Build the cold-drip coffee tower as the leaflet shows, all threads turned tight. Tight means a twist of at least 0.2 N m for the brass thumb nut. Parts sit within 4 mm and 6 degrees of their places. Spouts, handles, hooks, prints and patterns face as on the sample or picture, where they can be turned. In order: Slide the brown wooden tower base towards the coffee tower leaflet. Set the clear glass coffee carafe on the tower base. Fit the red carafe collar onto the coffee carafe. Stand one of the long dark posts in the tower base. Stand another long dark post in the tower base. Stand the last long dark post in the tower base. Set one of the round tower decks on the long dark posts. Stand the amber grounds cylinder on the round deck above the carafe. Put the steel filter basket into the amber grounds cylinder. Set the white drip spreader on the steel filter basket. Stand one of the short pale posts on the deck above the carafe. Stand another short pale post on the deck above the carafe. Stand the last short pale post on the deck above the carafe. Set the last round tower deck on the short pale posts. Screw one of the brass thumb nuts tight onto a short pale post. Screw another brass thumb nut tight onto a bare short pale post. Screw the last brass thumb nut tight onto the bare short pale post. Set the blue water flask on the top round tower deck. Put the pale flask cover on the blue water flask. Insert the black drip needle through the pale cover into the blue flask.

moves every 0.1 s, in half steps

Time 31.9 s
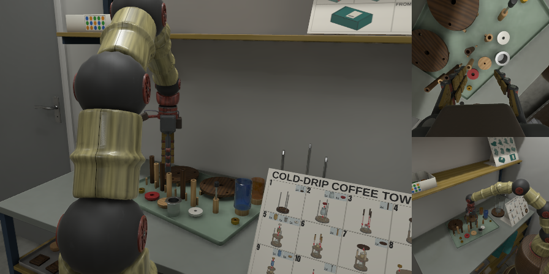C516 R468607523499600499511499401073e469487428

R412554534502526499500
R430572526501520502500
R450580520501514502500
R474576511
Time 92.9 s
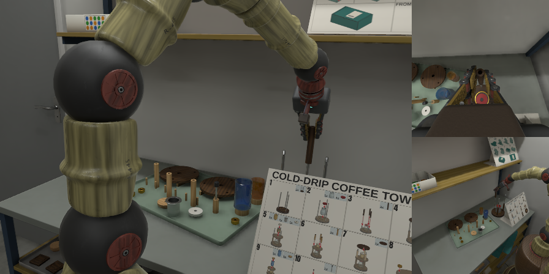C516 R585570494527577557591500458019e496473387

R499594498
R499594498
R499594498
R499594498e531538532
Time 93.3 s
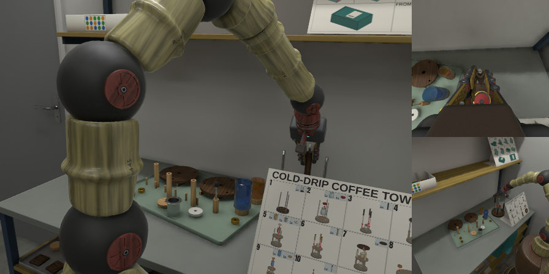C516 R585590494527577557591500457019e502480392

R499592498e533540533
R499584498
R498572497
R499550498
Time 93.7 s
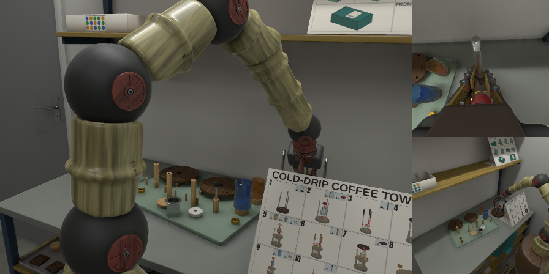C516 R585609494527577557591500458019e507489397

R498536497
R498524497
R499514498
hold
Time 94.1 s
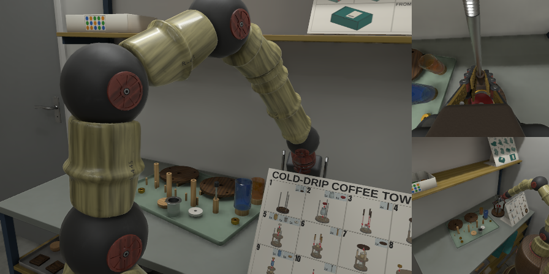C516 R585615494527577558591500457018e508493398

hold
hold
R499496498497500499500
R499498498494502502500
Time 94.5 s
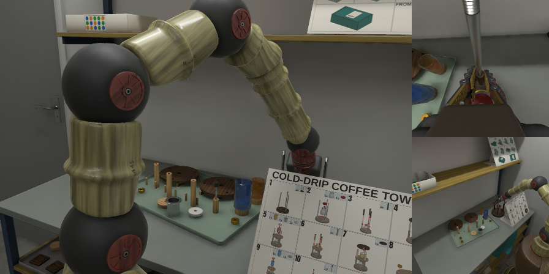C516 R585615494527578557590500457018e508493398

R499500498492502503500
R499500498495500503500
R498500497497500502500
hold
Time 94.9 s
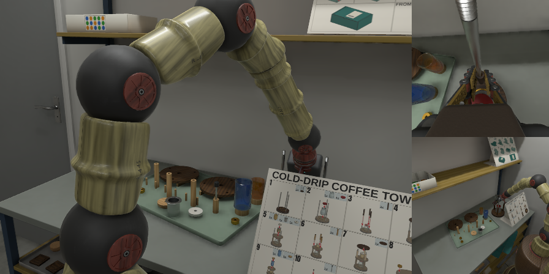C516 R585616494525580554590501457018e510491401

hold
hold
R498496497499500498513
hold
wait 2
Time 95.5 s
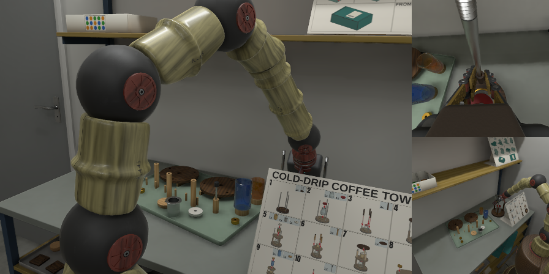C516 R585616494526580554590500457024e510490401

hold
hold
hold
hold
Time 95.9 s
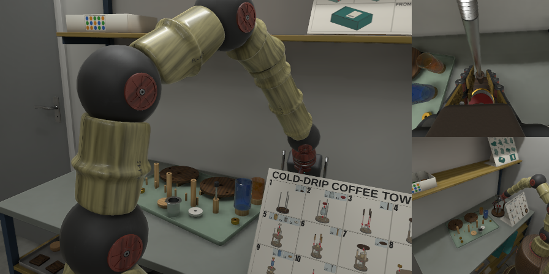C516 R585616494526580554590500457031e510490401

R499482498500500500540
R499464498500500500540
R498440497500500500540
R496426498500498500540
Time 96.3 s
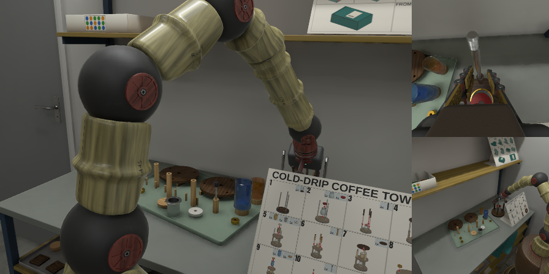C516 R586608494526580554590500457039e509486399

R501422504500498500540
R509432516500500500540
R519446542
R526454570500502500500
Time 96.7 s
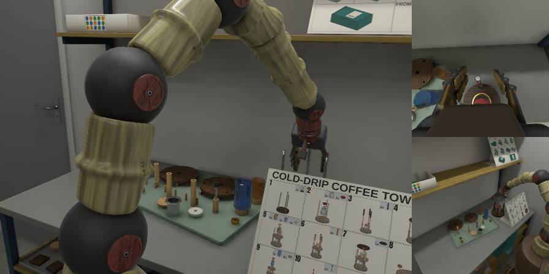C516 R589595500526580554590500457073e507481399

R519472591501510502500
R505484599503518501500
R480496591503524501500
R463500576503526498500
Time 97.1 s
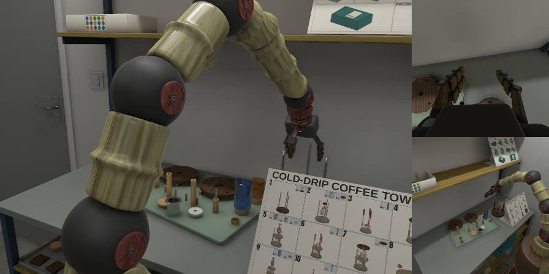C516 R589593520532581550584501446082e509485411

R449504564503528498500
R444506556506528498500
R440508551506526498500
R432512546506528498500
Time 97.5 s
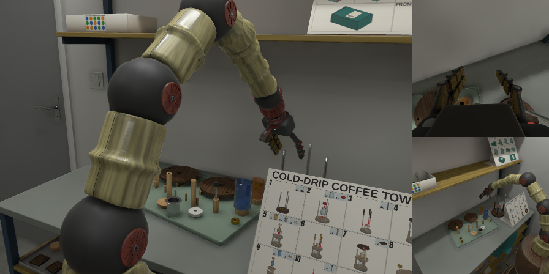C516 R577596532542579545572502431082e503487419

R422516546507530495500
R412518548508534494500
R405518548509536492500
R401518546510538490500
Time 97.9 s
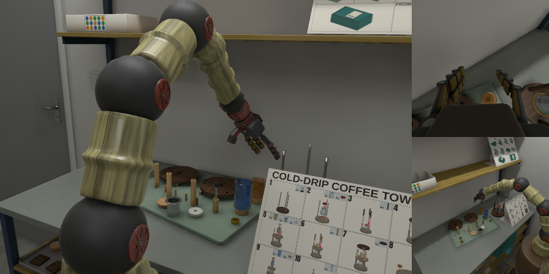C516 R558600542555574537553503416082e492494428

R400522545509538489500
R400524542508538487500
R402528541508536487500
R403530540508534487500
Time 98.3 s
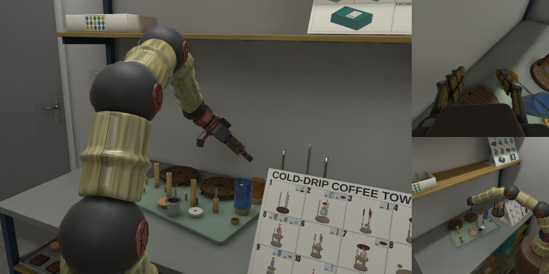C516 R538606551570567525529504404082e479505440

R405536538505528487500
R410546535505520489500
R424558530
R443562522502502499500
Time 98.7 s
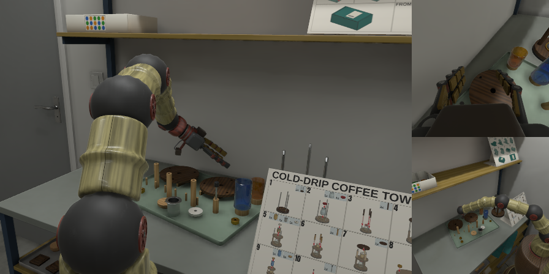C516 R520617559577561517518505402082e468521453

R466560514
R482552505
R496536501
R502518499
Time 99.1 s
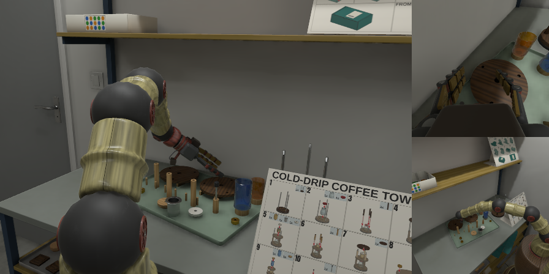C516 R516627561577561517518505402082e465529457

R502506496
Re501548494
R501496497
hold
hold
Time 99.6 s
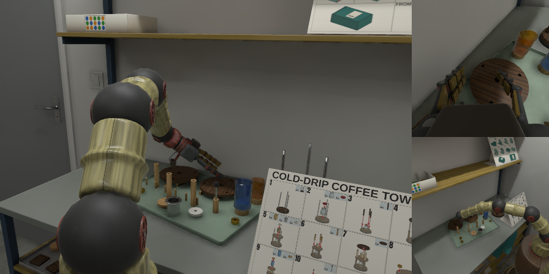C516 R516628560577561517518505402082e465530457

Re501548494
R505496497
R508496497
R505496497
hold
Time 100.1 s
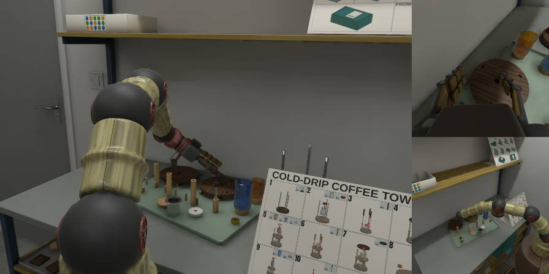C516 R517628560577562517518505402082e466530457

hold
hold
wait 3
R502504496
R503512493
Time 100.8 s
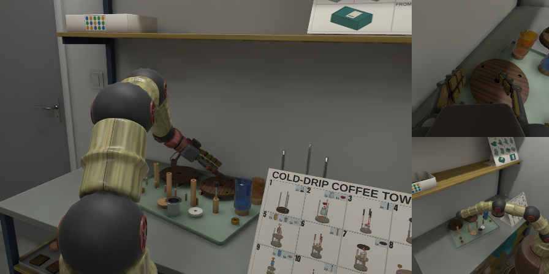C516 R516628560577561517518505402082e466530457

R503518493
R502518496
R502516496
R502514496
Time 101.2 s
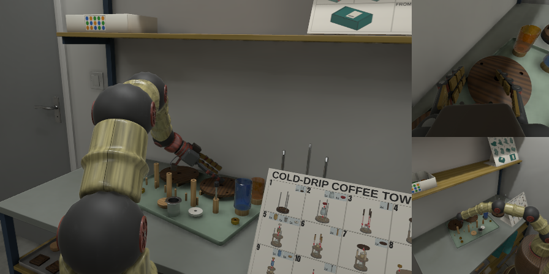C516 R517632560577561517518505402082e466532458

R501512497
R501510497
R501504497
hold
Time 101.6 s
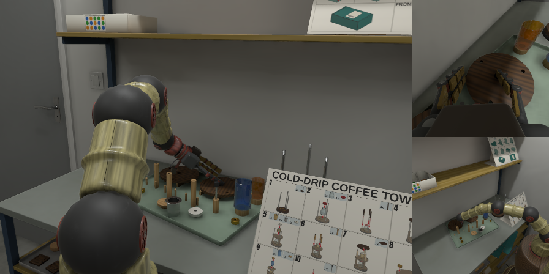C516 R517635560577561517518505402082e466534458

hold
R502496496500500500484
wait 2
R502496499
hold
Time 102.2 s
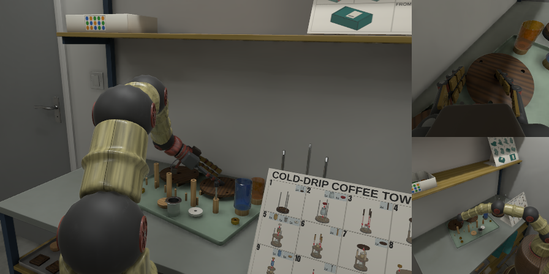C516 R517635560577561517518505402080e466534458

hold
hold
hold
hold
hold
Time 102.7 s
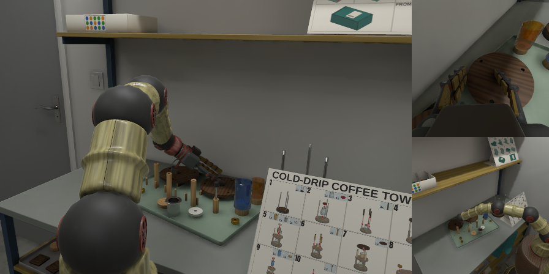C516 R517635560577561517518505402075e466534458

R502482496
R502464496
R502430492
R503406483
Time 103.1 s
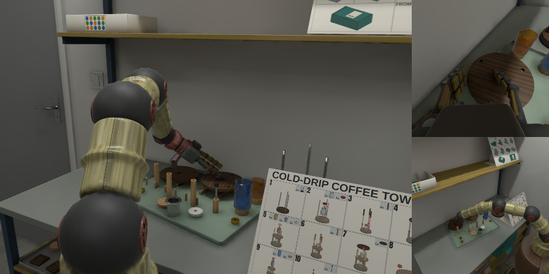C516 R517626559577561518518505402075e466529456

R508392470500498500500
R517392454499496498500
R528398442499494496500
R536404436499494496500
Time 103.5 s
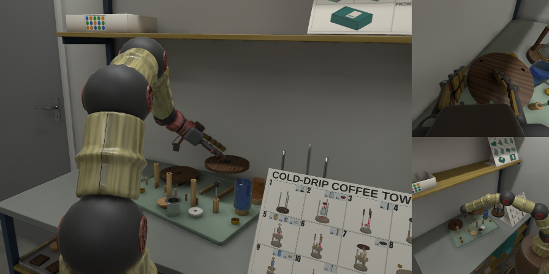C516 R521605550577560521523505403075e467511445

R548412436499492496500
R554416437501492497500
R559418438501492497500
R562418438501492497500
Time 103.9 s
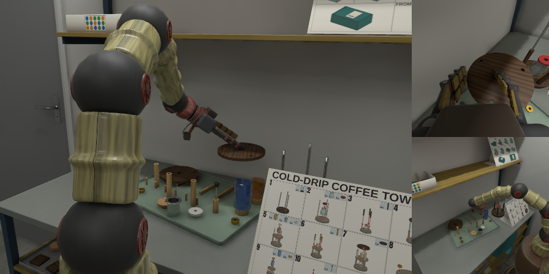C516 R532588537577558527529506405075e472495429

R565422439499492498500
R568424436499492498500
R570428435498492501500
R570430433498492501500
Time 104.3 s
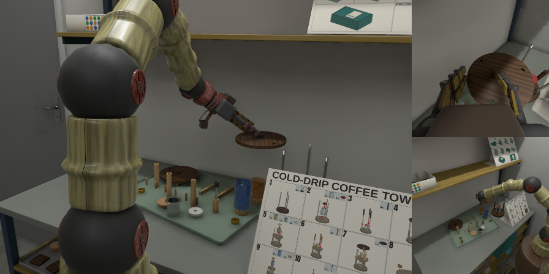C516 R546573525574559532536506407075e476484412

R571436427499492503500
R571446423499492503500
R569458416497492502500
R565470411497492502500
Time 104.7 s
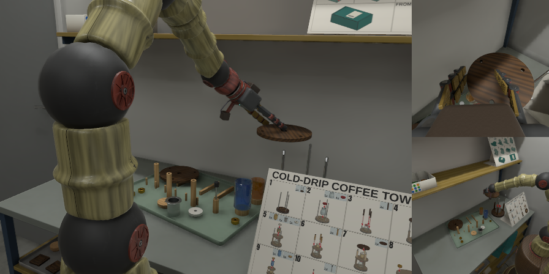C516 R560564509571560537542506410075e479476395

R560484410
R551496412
R538510425497500499500
R526516443
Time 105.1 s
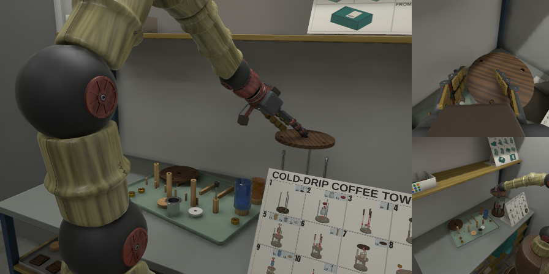C516 R570564492569561538544506411075e479473383

R515516465
R506512481
R500506490
hold
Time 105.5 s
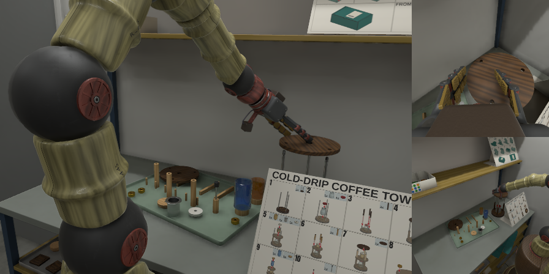C516 R572567489569561538544505410075e479473382

hold
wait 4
R496496498
hold
hold
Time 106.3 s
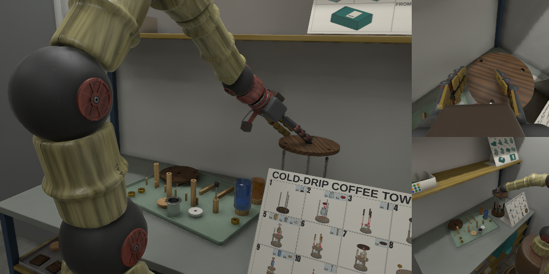C516 R572567489569561537544505410075e479473381

R499496498
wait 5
R499500498
R499506498500502500500
R499508498
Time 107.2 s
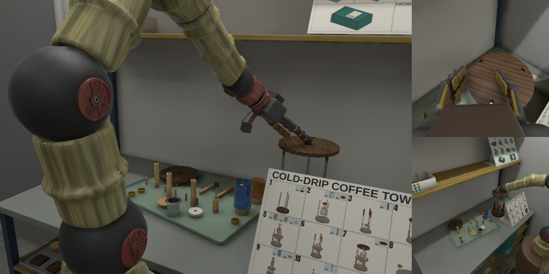C516 R572568489570562537543505410075e479474382

R497506499500502500500
R496504498
R498506497
R499508498
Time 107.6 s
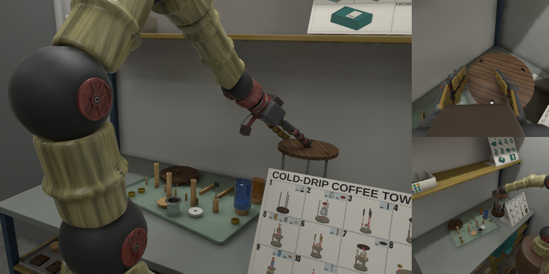C516 R572570489570562537543506410075e480474383

R499508498
hold
hold
hold
